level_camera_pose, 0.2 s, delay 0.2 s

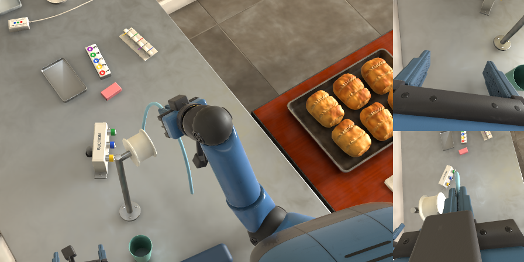R -60 1230 739, -42 72 55, 83 6 55, 6. L -273 1498 505, -21 65 73, 98 8 21, 94. Base. Camera 2426, 0 87 49, 100 0 0
R485808435458572555583506555006 L432874376479565573598508521094 B500500500

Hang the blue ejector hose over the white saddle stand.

R478808430459572555584506554000
